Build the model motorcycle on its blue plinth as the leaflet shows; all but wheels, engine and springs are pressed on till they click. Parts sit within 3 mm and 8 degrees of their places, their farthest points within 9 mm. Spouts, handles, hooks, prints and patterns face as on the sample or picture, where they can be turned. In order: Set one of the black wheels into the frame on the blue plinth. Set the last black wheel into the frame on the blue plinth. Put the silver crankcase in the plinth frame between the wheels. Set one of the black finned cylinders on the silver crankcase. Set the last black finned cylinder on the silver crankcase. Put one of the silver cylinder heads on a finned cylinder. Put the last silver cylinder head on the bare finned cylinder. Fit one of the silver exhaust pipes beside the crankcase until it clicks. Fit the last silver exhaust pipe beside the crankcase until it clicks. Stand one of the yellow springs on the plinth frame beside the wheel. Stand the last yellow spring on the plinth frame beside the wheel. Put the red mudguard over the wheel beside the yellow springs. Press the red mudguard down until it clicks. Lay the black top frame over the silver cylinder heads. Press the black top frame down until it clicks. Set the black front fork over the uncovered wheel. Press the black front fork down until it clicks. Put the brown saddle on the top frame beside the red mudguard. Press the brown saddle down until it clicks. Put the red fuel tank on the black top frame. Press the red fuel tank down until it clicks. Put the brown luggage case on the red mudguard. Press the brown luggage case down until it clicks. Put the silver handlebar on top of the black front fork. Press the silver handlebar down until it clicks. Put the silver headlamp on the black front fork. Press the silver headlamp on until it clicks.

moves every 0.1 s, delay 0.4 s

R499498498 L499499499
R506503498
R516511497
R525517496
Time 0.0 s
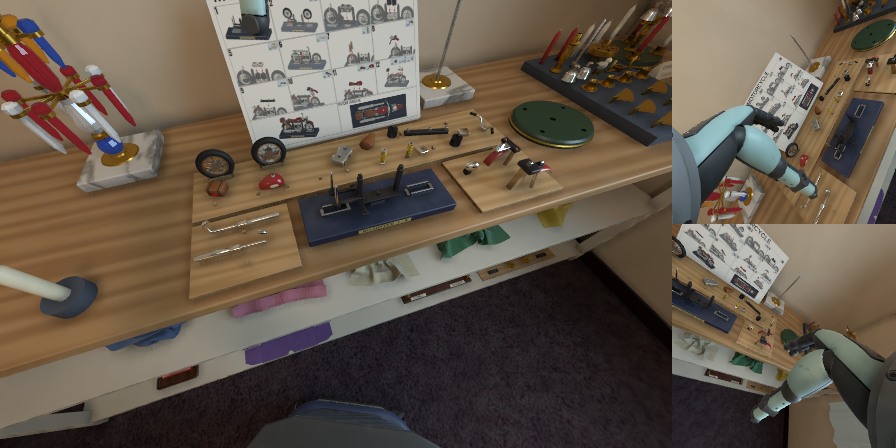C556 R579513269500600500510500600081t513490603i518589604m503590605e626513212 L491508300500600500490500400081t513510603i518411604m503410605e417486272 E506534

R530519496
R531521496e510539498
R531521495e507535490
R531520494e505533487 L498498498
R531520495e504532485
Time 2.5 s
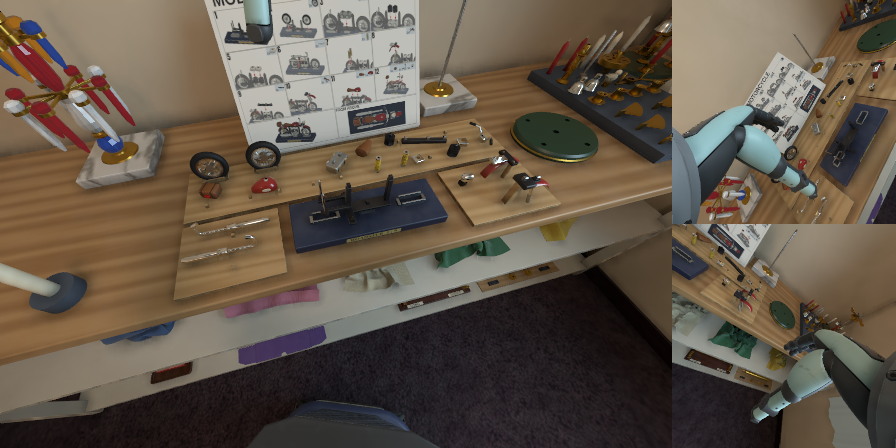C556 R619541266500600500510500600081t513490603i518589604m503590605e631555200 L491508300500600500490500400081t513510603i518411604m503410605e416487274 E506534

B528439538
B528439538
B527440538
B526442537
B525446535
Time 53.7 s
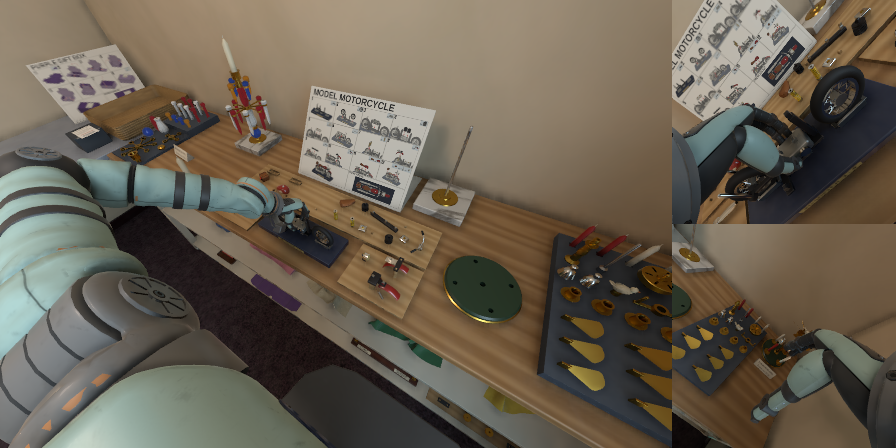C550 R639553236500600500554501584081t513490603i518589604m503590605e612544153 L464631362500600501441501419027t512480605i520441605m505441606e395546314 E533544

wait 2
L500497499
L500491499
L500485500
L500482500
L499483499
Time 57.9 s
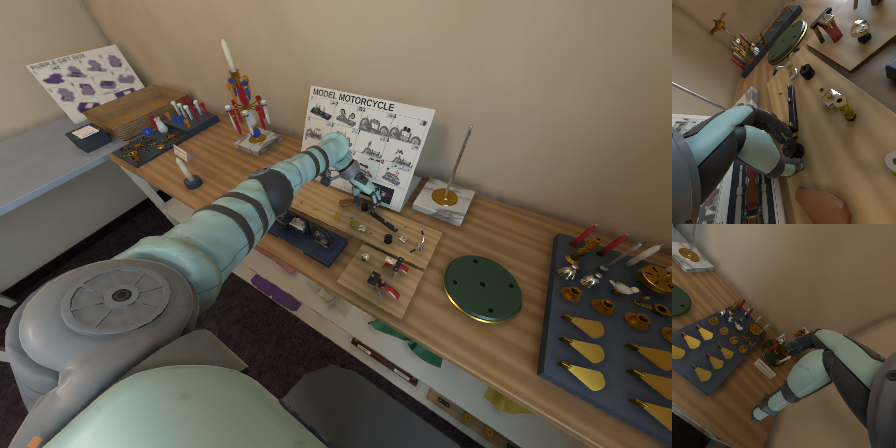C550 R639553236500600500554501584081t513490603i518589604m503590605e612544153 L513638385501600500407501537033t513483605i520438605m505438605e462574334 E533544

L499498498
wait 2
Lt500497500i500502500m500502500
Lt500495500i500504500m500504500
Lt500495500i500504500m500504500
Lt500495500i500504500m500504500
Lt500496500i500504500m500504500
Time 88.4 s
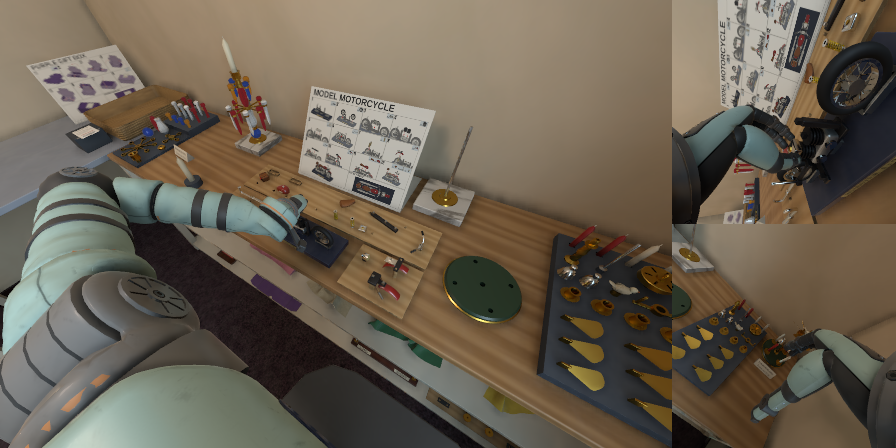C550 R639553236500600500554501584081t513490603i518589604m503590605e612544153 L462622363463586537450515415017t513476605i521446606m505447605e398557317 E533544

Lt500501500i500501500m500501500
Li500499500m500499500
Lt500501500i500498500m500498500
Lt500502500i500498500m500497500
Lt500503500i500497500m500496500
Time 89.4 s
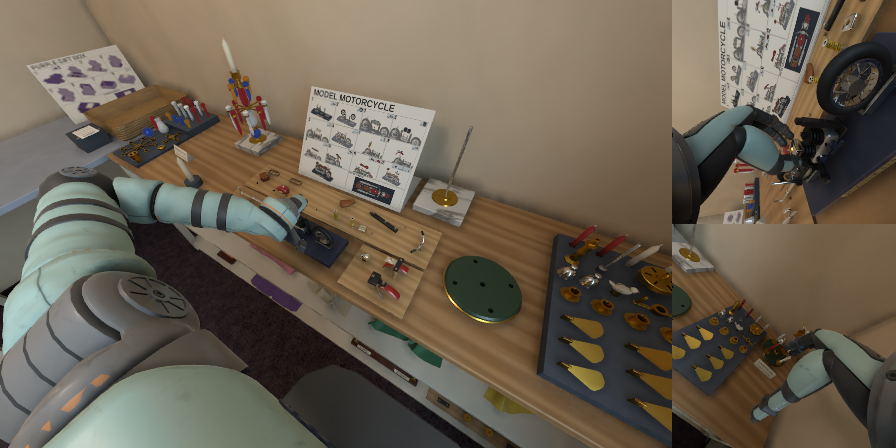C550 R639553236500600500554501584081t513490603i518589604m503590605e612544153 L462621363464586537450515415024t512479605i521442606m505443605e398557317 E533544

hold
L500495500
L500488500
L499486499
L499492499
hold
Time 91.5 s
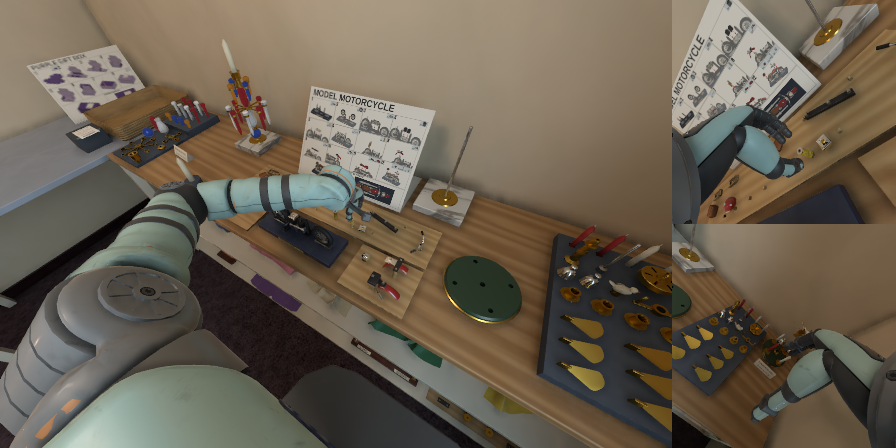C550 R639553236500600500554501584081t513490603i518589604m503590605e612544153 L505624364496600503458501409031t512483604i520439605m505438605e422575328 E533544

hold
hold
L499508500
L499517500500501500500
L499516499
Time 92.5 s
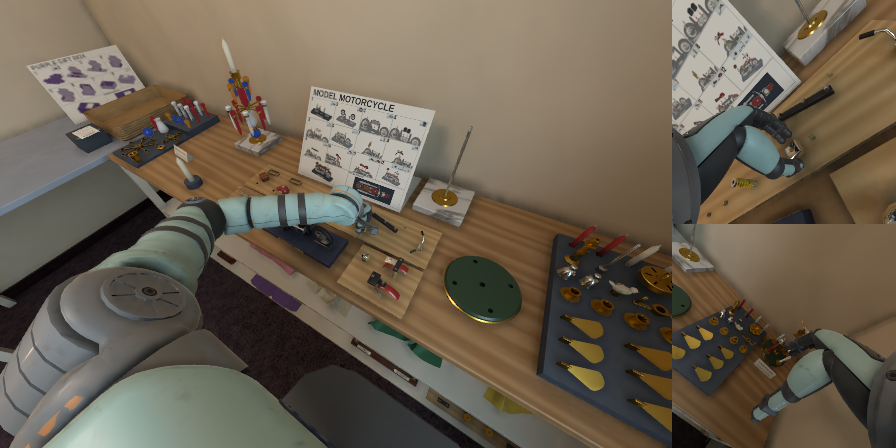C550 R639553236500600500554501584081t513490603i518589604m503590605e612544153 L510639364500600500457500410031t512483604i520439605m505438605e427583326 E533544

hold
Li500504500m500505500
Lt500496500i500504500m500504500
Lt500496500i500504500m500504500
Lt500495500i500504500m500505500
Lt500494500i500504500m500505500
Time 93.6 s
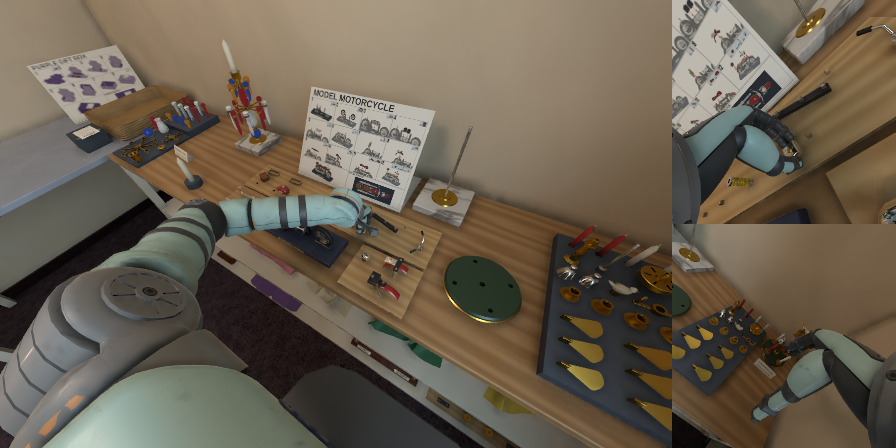C550 R639553236500600500554501584081t513490603i518589604m503590605e612544154 L510640364500600500457500410021t512480605i520447605m505447605e428584326 E533544

Lt501488498m500504499
hold
Li500504499
hold
hold
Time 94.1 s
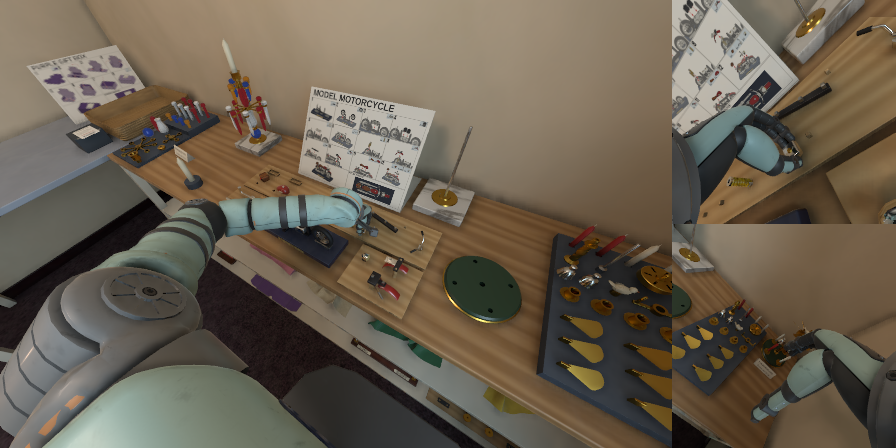C550 R639553236500600500554501584081t513490603i518589604m503590605e612544154 L510640364500600500457500410018t513479605i520448605m506448605e428584326 E533544

L498488500
L496476500
L490471499500501500500
L482471499500502500500
L470473498500503500500
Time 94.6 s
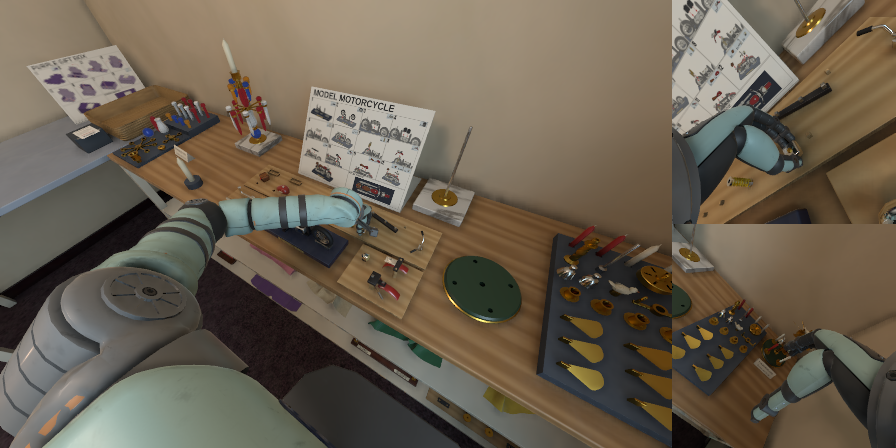C550 R639553236500600500554501584081t513490603i518589604m503590605e612544154 L510640364500600500457500410018t513479605i520448605m506448606e428584326 E533544

L460476497500504500500
L455478497499505499500
L454479497499505500500
L454479497500505500500
L455481497500505500500
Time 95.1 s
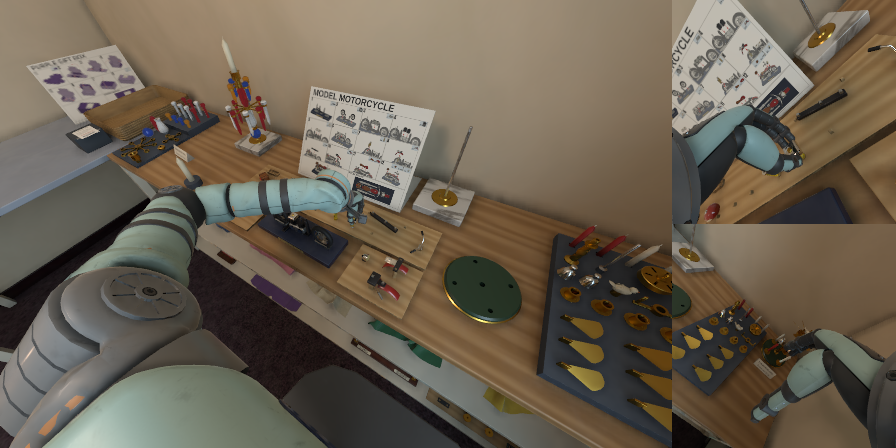C550 R639553236499600500554501584081t513490603i518589604m503590605e612544153 L502626363500600500455500411018t513478605i520448605m506448606e418574326 E533544

L458488497499505500500
L464497498499504500500
L477508499
L490517500
L497512500500500501500
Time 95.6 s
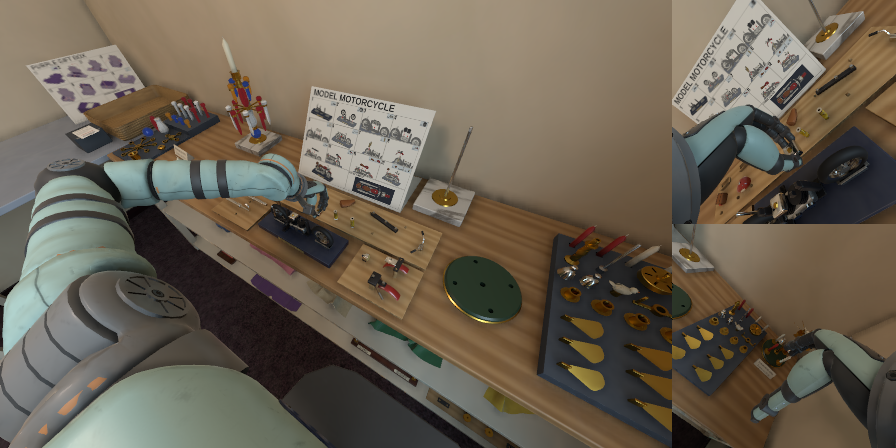C550 R639553236500600500554501584081t513490603i518589604m503590605e612544153 L478615362500600500446501416018t513478605i520448605m506448606e398551317 E533544

L499503499
hold
hold
Lm499505498
hold
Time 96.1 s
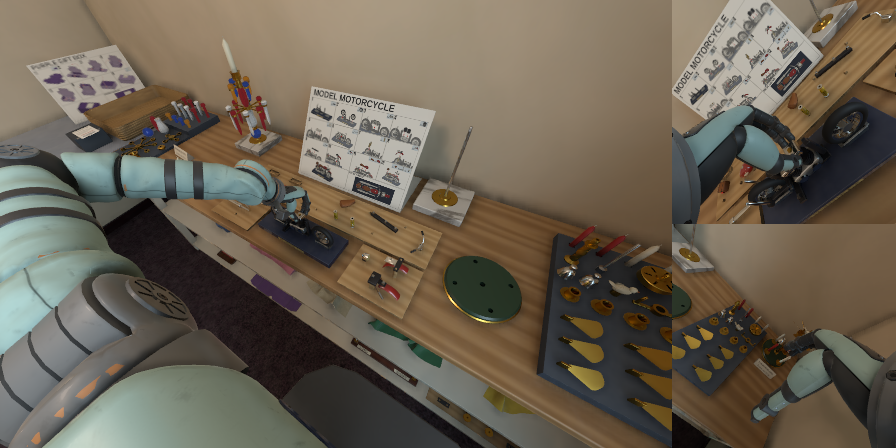C550 R640553236500600500554501584081t513490603i518589604m503590605e612544153 L467620361500600500443500418018t513478605i520448605m506448606e394544312 E533544

L500501500
L500503500500498499500
L499505499
L499505499501499500500
L500503499e502502501
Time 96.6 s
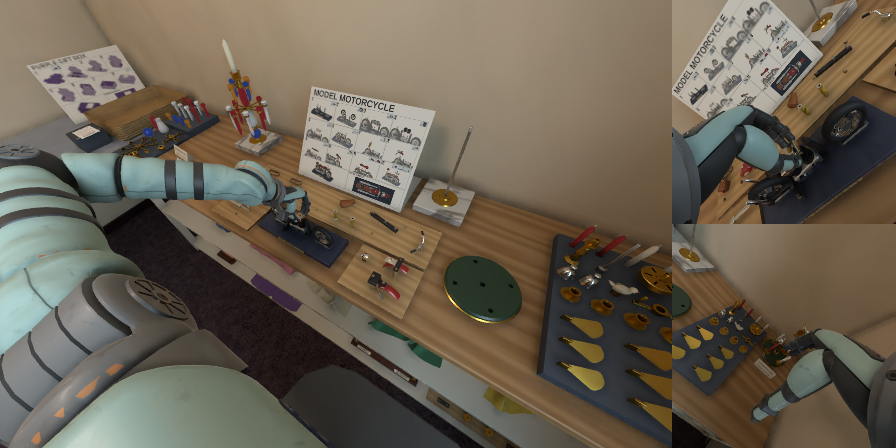C550 R639553236500600500554501584081t513490603i518589604m503590605e612544153 L467620361500600500443500418018t513478605i520448605m505448606e394544312 E533544

hold
hold
hold
hold
hold
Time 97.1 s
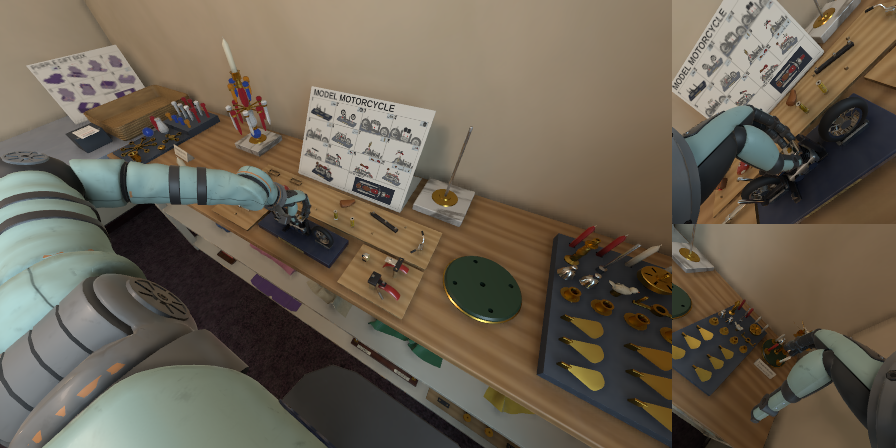C550 R639553236500600500554501584081t513490603i518589604m503590605e612544153 L467622361500600500445500416018t513478605i520448605m505448606e394547313 E533544

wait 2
Lt500495499i499502499m500503499
Lt501500500i500501500m500501500
Lt500501500i500499500m500499500
Lt500501500i500498500m500498500
Lt500502500i500497500m500497500
Lt500503500i500497500m500497500
Li500495500m500494500
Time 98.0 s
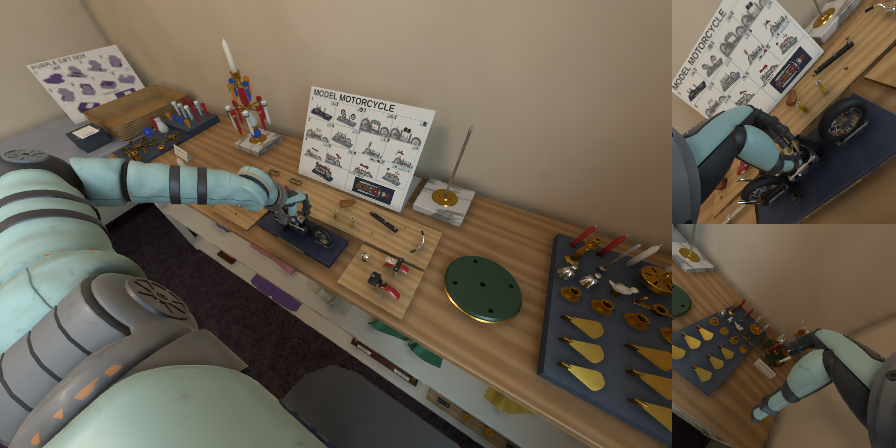C550 R639553236500600500554501584081t513490603i518589604m503590605e612544153 L467622361500600500445500416019t513479605i520447605m505448606e394546313 E533544

Lt500500499m500495499
Li500498500m500497499
hold
Lt500499500
hold
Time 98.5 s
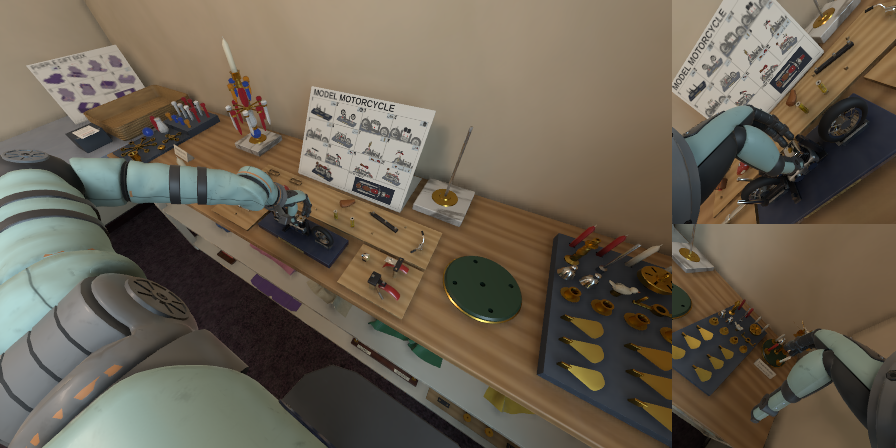C550 R639553236500600500554501584081t513490603i518589604m503590605e612544153 L467622361500600500445500416027t513482605i520443606m505443606e394546313 E533544

L500496499
L500491498
L499488499
L499488499
L500491499
L500495499
hold
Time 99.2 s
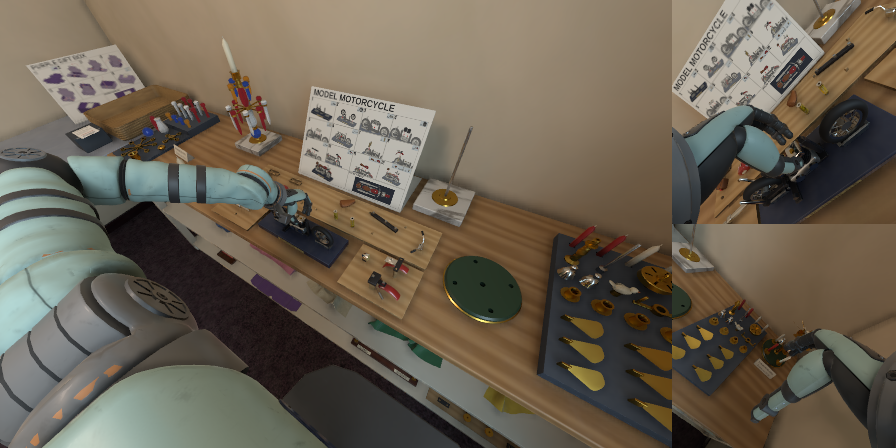C550 R639553236500600500554501584081t513490603i518589604m503590605e612544153 L467621361500600500445500416027t513481605i520441606m505440605e394545312 E533544

hold
L499488500500498500500
L499479499500495500500
L500484498500484500500
L499493499500473500500
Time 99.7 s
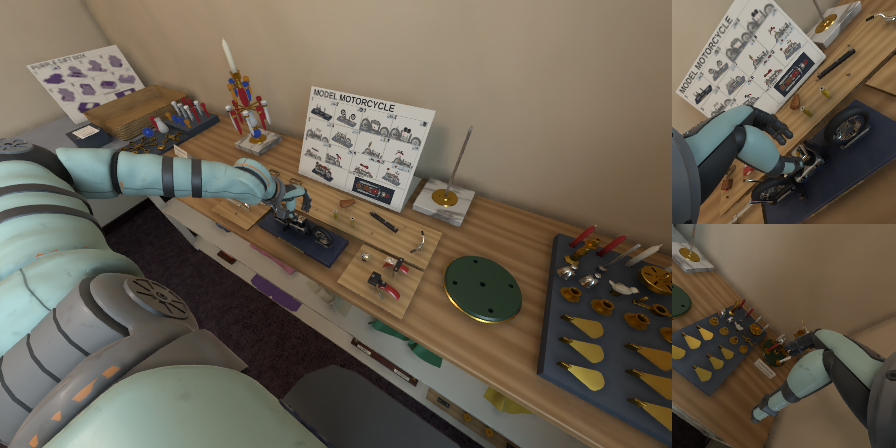C550 R639553236500600500554501584081t513490603i518589604m503590605e612544153 L467618361500600500445500416027t513481605i520441606m505440605e394542312 E533544

L499497500500473500500
L500498500500478500500
L500499499500488500500
hold
hold
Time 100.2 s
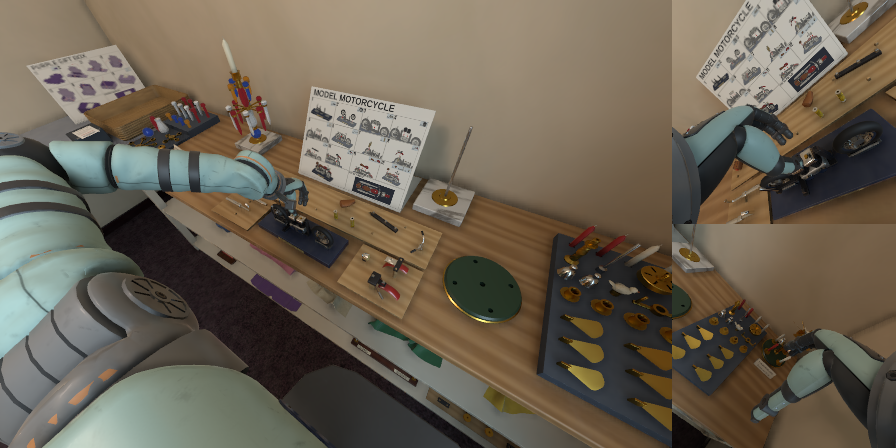C550 R639553236500600500554501584081t513490603i518589604m503590605e612544153 L467612361500600500461500408027t513481605i520441606m505440605e394541313 E533544

L499499499500500500500
B503507507
B508519519
L497501503 B512532532
B516542542
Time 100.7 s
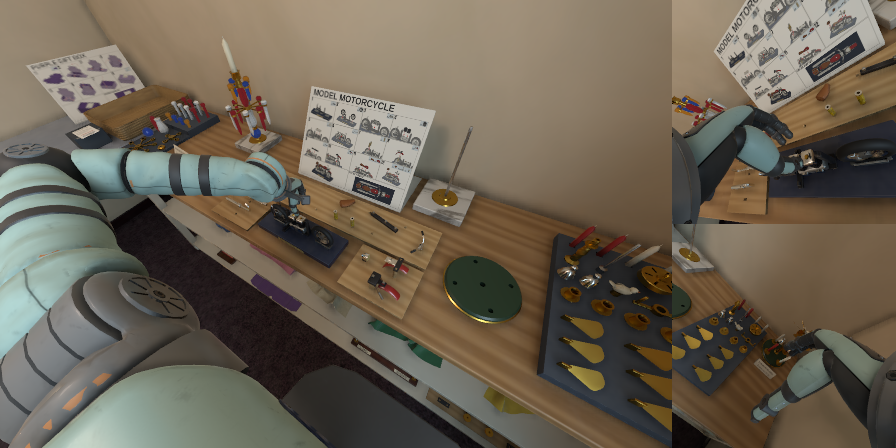C550 R639553236500600500554501584081t513490603i518589604m503590605e612544153 L467612361500600500486500401027t513481605i520441606m505440605e396545315 E533544

B519550549
B520555554
B520556555
B519553552
B516546546
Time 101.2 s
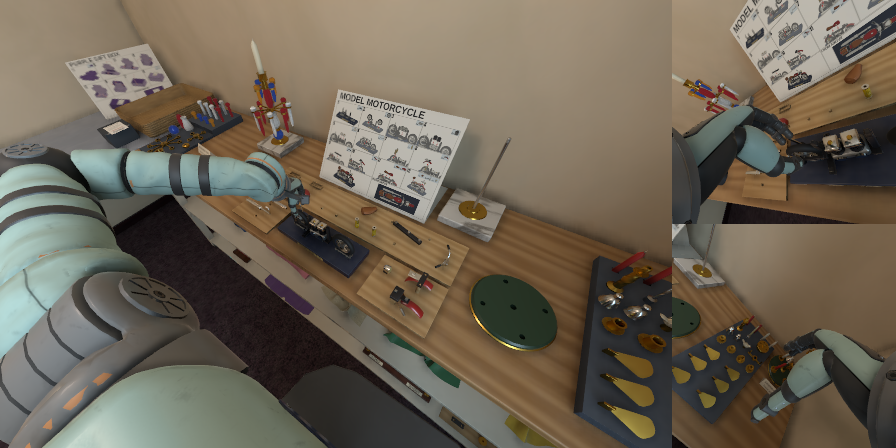C550 R638553237499600500554500584081t513490603i518589604m503590605e611543155 L466611362500600500486500401027t513481605i520441606m505440605e394546316 E533544

B513537537
B510526526
B505513513
hold
hold
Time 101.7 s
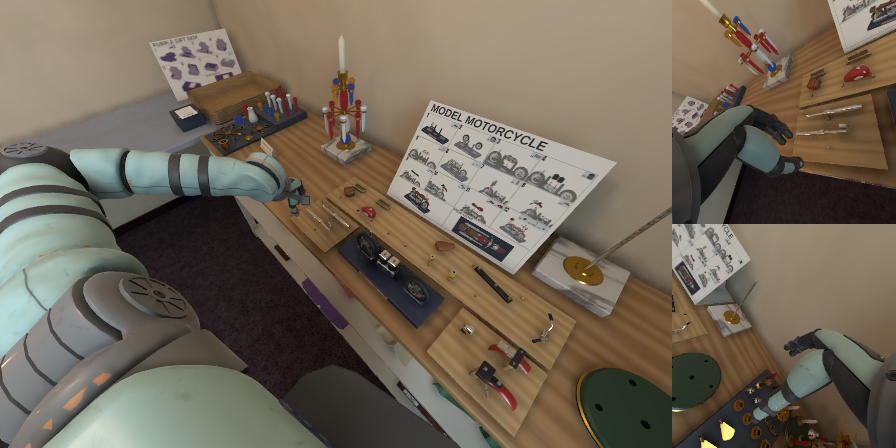C550 R639552235500600499554501584081t513490603i518589604m503590605e613544152 L467612360501600500486500401027t513481605i520441606m505440605e396545313 E533544

hold
hold
hold
hold
hold
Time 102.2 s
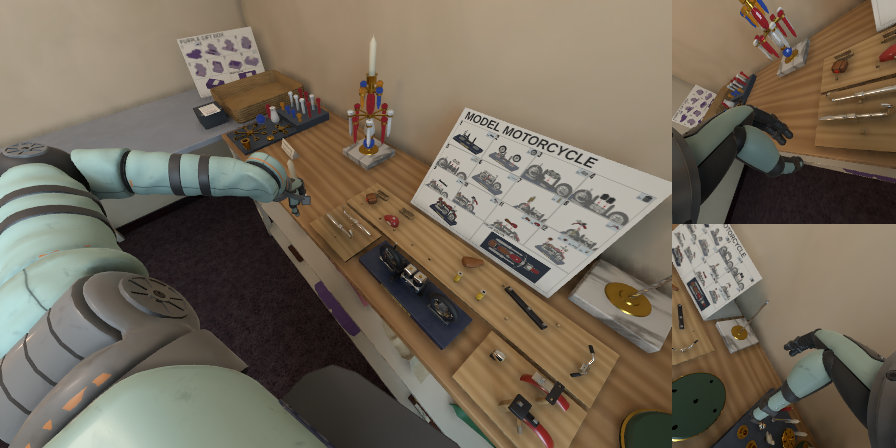C550 R640553235499600500554501584081t513490603i518589604m503590605e612544153 L467611361500600500486500401027t513481605i520441606m505440605e396545315 E533544

hold
hold
E488500
E462500
E429500
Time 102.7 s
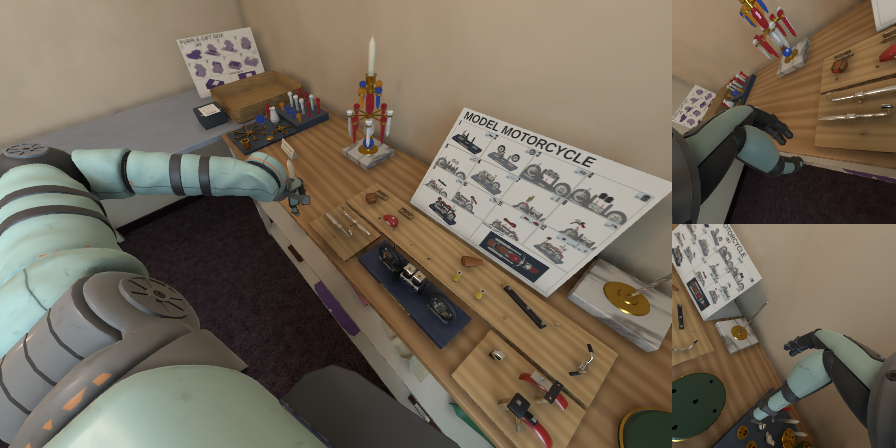C550 R640553236500600499554501584081t513490603i518589604m503590605e613544153 L467612361500600500486500401027t513481605i520441606m505440605e396545314 E533544

E403500
E393500
E403500
E432500
hold
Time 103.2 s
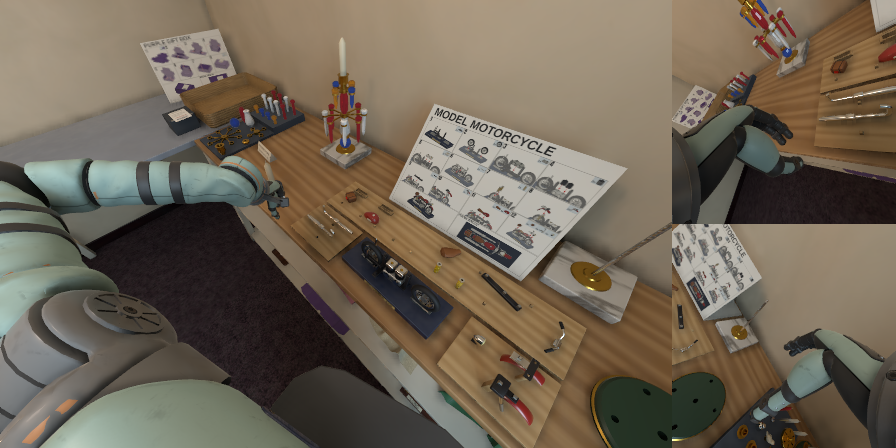C550 R638553248500600500546501589081t513490603i518589604m503590605e619544164 L456612358500600500495500400027t513481605i520441606m505440605e389545305 E528544

hold
hold
hold
hold
hold
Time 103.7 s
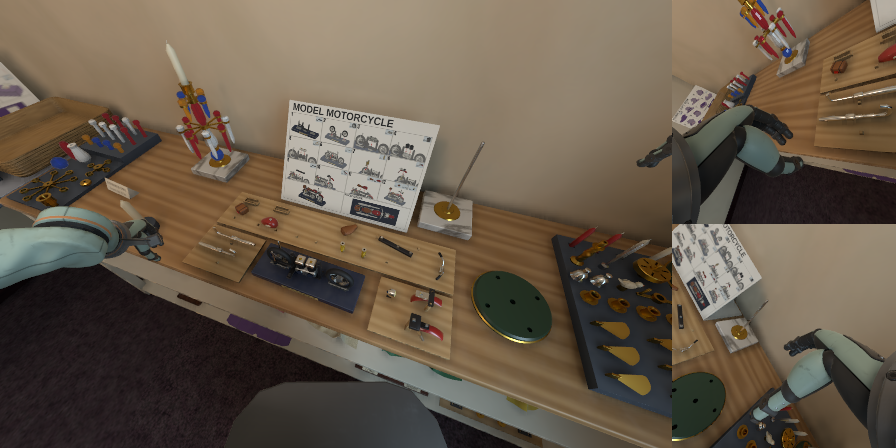C551 R612552312500600499498501600081t513490603i518589604m503590605e636543228 L399611321500600500544500410027t513481605i520441606m505440605e366545242 E499544

hold
Lt500501500i500498500m500501500
Lt500508501i499490501m499509495
Lt499518501i496479501m499518481
Lt500525499i495475499m500521466
Lt500522498i495481497m500512466
Lm501504481
Li497497499m501501493
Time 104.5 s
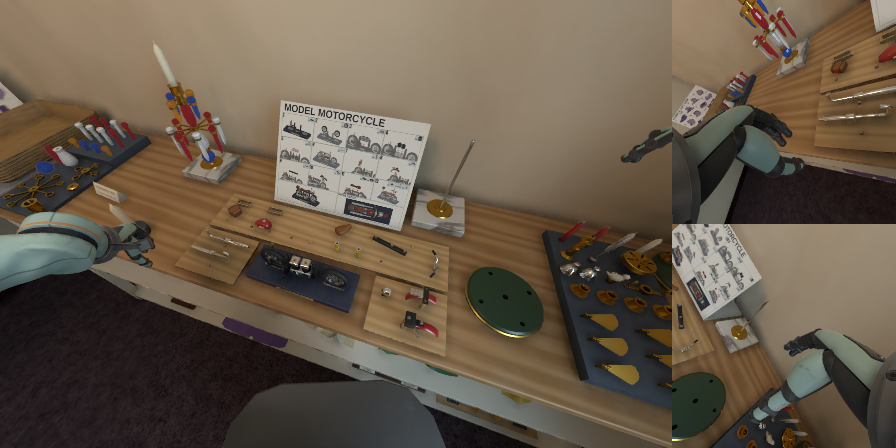C551 R611552314500600499496501600081t513490603i518589604m503590605e636543231 L398611319500600500545500411032t513485605i520434606m505447602e366545240 E498544

Lm500500496
Lt500498501i499500500
L505503505500496500500t500492500i500505501
L512509513500489500500t500488496i500510497
L519514522500482500500t500489494i500512494
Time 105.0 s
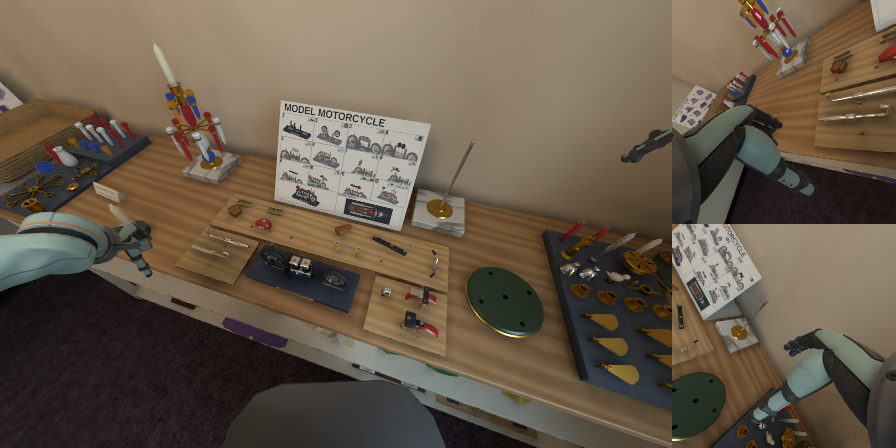C551 R611552314500600499496501600081t513490603i518589604m503590605e636543231 L398611319500600500545500411060t513510603i513412604m505464566e366545240 E498544

L525517528500478500500i500512487
L528519530500477500500t501498493i500511489
L528519530501476501500i501510494
L528518529501476501500i501509498
L528518529500476501500t499501489i501505500
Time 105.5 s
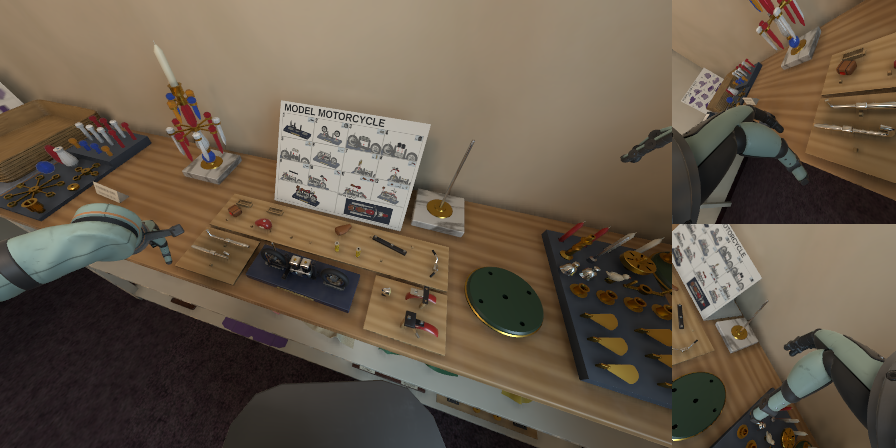C551 R611552314500600499496501600081t513490603i518589604m503590605e636543231 L404616327501600500562499422037t515494603i513425600m505463563e368558250 E498544

L525516526500478501500t500493493i500504500
L519513521501483500500t501490495i500502500
L511508512501490500500t501490497
L504502503501496500500t500499499i501503499m500500499
L500499499t499497499i501508497m500500497
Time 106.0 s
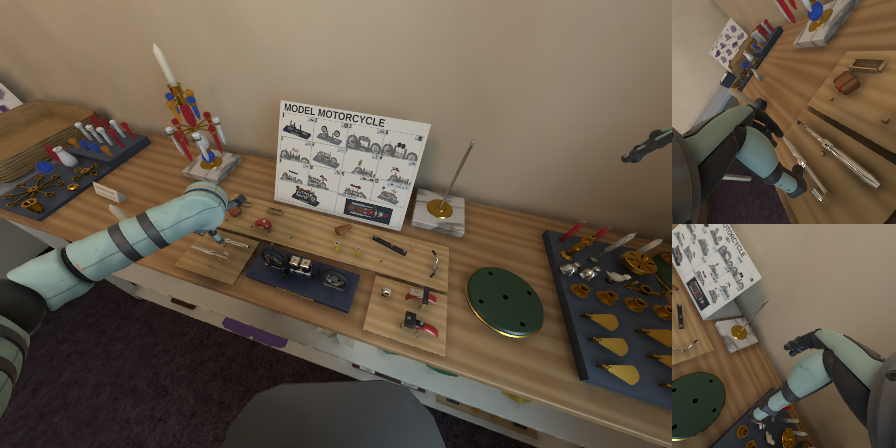C551 R611552314500600499496501600081t513490603i518589604m503590605e635543230 L419627343500600499590500457029t513492594i514439592m505463563e388578275 E498544

Lt500499500i500499500m500501500
Li499498501m500500501
Lt500499500i499496501
Lt500499500
L498499499i500499500
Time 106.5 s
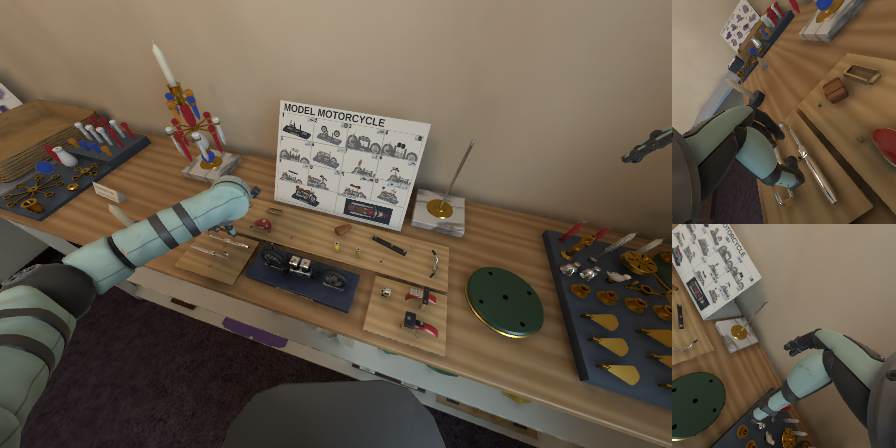C551 R611552314500600499496501600081t513490603i518589604m503590605e635543230 L424631348500600500595500469018t513484591i515443591m505463561e399581283 E498544

hold
hold
L499500499
L498506499
L497513499500499500500
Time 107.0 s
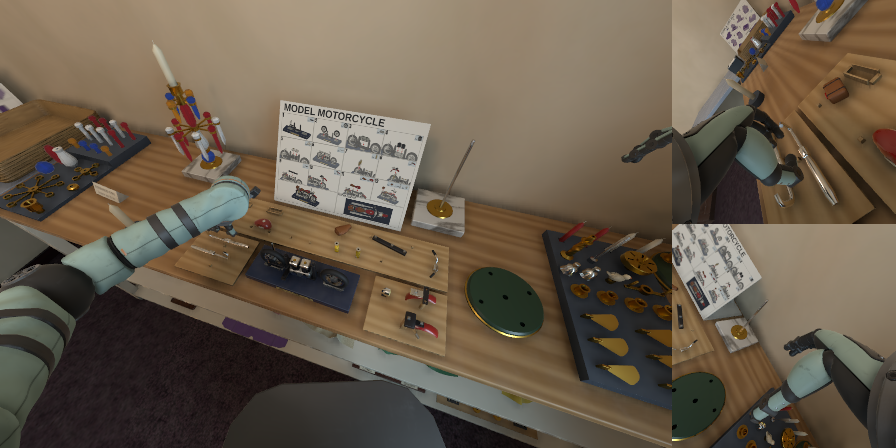C551 R611552314500600499496501600081t513490603i518589604m503590605e635543230 L423631348500600500595500469017t514481591i514440591m505463562e398582283 E498544

L498516499
L499516499
L499513499
L499508499
L499503499
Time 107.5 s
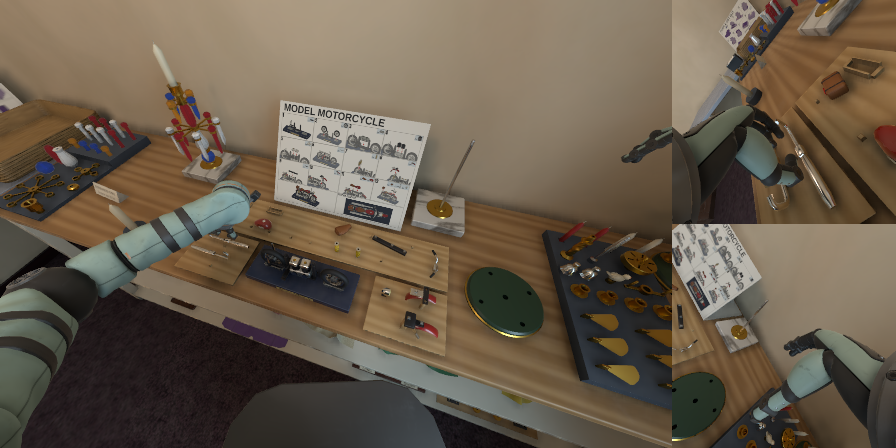C551 R611552314500600499496501600081t513490603i518589604m503590605e635543230 L423635348500600500595500470017t514481591i514440591m505463562e399583282 E498544

hold
hold
hold
L499500499
hold
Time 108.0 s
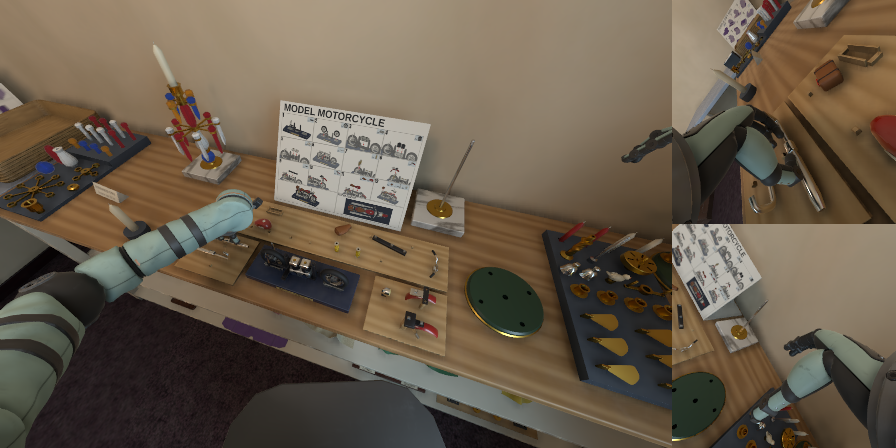C551 R611552314500600499496501600081t513490603i518589604m503590605e635543230 L422640348500600500595500470016t514481590i514440591m505463562e400585282 E498544

Lt501498501i500503501
Lt501496500i501505500
hold
Li501505500
Lt500497501i500505500
Li500505500
Lt501497501i500500499
Lt501497500i500499499
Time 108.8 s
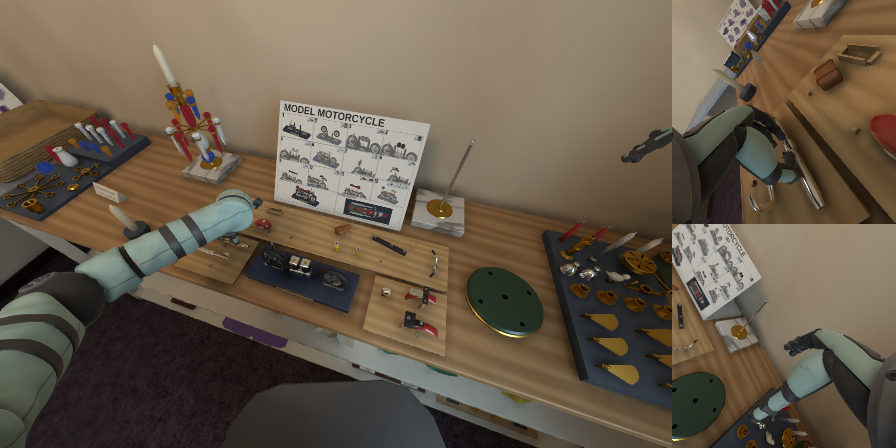C551 R611552314500600499496501600081t513490603i518589604m503590605e635543230 L422640348500600500595500470011t514478590i515445592m505463562e400585282 E498544

Lt501497500
Lt500497500
Lt500497500
Lt500500501
Lt500500499i500502499
Lt501498498i501504498m500500497
Li501505498
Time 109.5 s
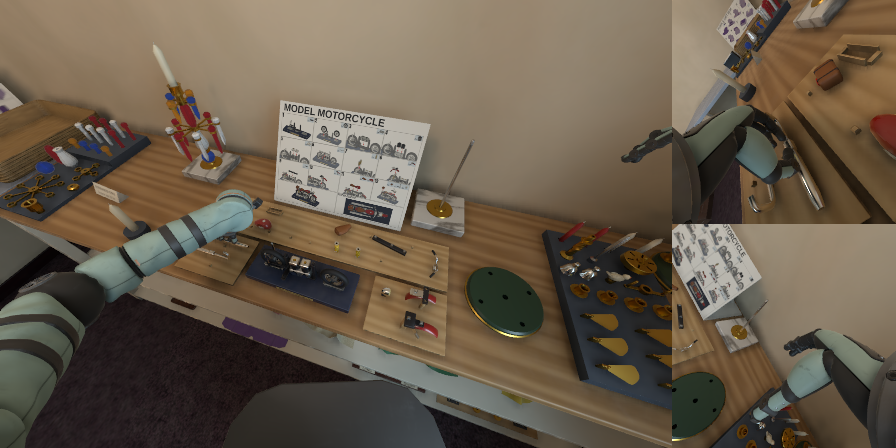C551 R611552314500600499496501600081t513490603i518589604m503590605e635543230 L422641348500600500595500470006t514473590i515446591m505463562e400585282 E498544

Lt500497499
Lt500496499m500500497
hold
Lm500500497
L500497499m500500497
L500487499
L502476499500501500500
L506475497500506500500m500500498
L509478495500513500500
